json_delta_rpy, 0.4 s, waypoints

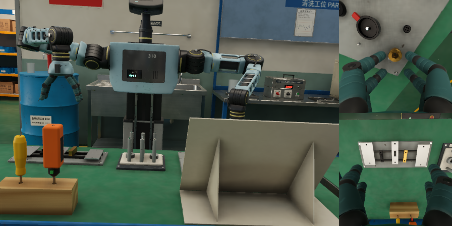R 392 -289 226, 0 0 -100, 0 100 0, 112, tips 19 -66 131, 19 66 131, -19 66 131, -19 -66 131. L 330 393 26, -1 0 -100, -89 -45 1, 33, tips 19 24 131, 19 -25 131, -19 -25 131, -19 25 131. Base. Camera 1563 62 415, -98 4 -19, 4 100 5

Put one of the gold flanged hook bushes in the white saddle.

{"right": {"position": {"x": -0.1, "y": -0.1, "z": 0.0}, "thumb": {"thumb_x": 0.0, "thumb_y": 0.1, "thumb_z": 0.0}, "index": {"index_x": 0.0, "index_y": -0.1, "index_z": 0.0}, "middle": {"middle_x": 0.0, "middle_y": -0.1, "middle_z": 0.0}, "ring": {"ring_x": 0.0, "ring_y": 0.1, "ring_z": 0.0}}, "left": {"position": {"x": 1.1, "y": 1.1, "z": -1.3}, "rotation": {"roll": 0.1, "pitch": 0.0, "yaw": 0.2}, "thumb": {"thumb_x": 0.0, "thumb_y": 0.2, "thumb_z": 0.0}, "index": {"index_x": 0.0, "index_y": -0.1, "index_z": 0.5}, "middle": {"middle_x": 0.0, "middle_y": -0.1, "middle_z": 0.5}, "ring": {"ring_x": 0.0, "ring_y": 0.1, "ring_z": 0.1}}, "base": {"forward": -0.1, "left": -0.1, "turn_left": 0.0}}
